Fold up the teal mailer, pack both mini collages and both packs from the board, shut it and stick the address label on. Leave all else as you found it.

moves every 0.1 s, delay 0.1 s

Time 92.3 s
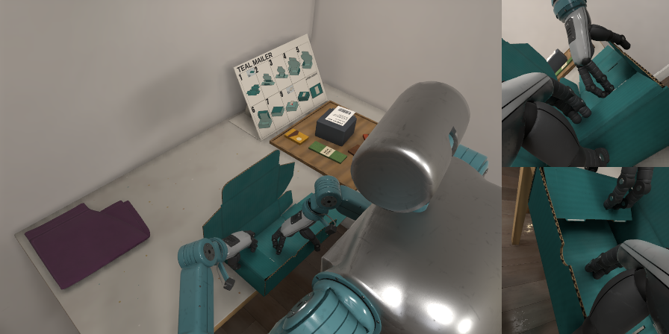C543 R533743426521597490403522510096t516492622i521606624m504606625e612718424 L494733412514597520439524424047t516480624i520419625m503416624e476703316

hold
hold
hold
hold
hold
hold
hold
hold
hold
hold
Rm499495502
hold
hold
hold
hold
hold
Rm500495502
hold
hold
hold
hold
hold
hold
hold
Rm500495502
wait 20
L500509496497499499500
L500504497500497497500t500500501i501506500m501504501
Rm500495502 L499502496505496494500t500505501i501502500m501503501
Rt498501501 L500501493509496492500t500508500i500498500m501501500
L510497483513496491500t500507500i500496500
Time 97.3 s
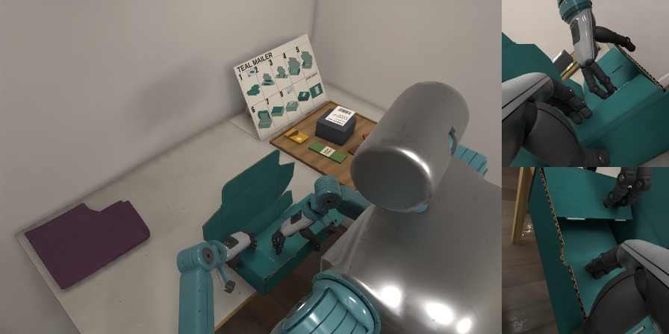C543 R533743426521597490403522510096t516492622i521606624m504606625e612718424 L494733411519594527445533423049t515483625i521421625m504418625e479705311

L519493474514496490500
Rt499502500 L512491475514497490500m500500501
L498491482513499491500
L486490484515500490500
Rm501495501 L482489482517500488500
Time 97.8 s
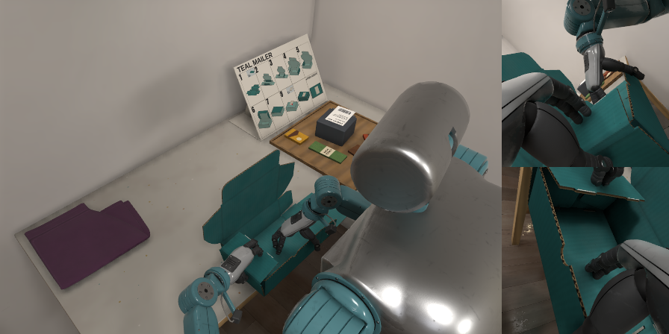C543 R533743426521597490403522510096t515492622i521606624m504606626e612718424 L498728402532581549456559432057t515489624i521417625m504417626e488707294

Rm500496501 L479490479515500490500
L477494478511500493500
Rt500501500 L475500476
L474505474
L473506473499500501500
